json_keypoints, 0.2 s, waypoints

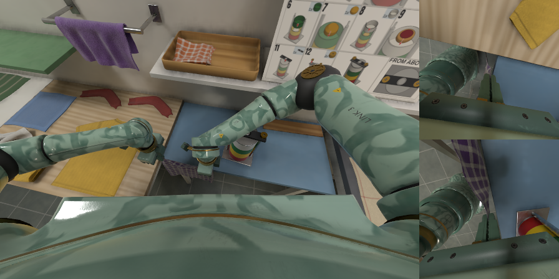R 285 1 95, 2 -4 -100, 98 -22 3, 2. L 329 209 94, 0 -5 -100, 98 -21 1, 2. Base. Camera 105 0 663, 48 0 -88, -1 -100 0
{"right": {"points": [282.3, 6.3, 214.7, 274.1, 3.6, 94.5, 295.4, -1.1, 95.1]}, "left": {"points": [329.3, 215.4, 213.8, 339.8, 207.0, 94.1, 318.5, 211.6, 93.9]}, "base": [0.0, 0.0, 0.000]}

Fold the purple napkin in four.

{"right": {"points": [296.9, 2.5, 206.0, 289.1, 0.5, 85.8, 309.6, -4.0, 86.4]}, "left": {"points": [343.9, 214.3, 206.0, 353.7, 206.1, 86.2, 334.1, 210.3, 86.0]}, "base": [0.0, 0.2, 0.001]}
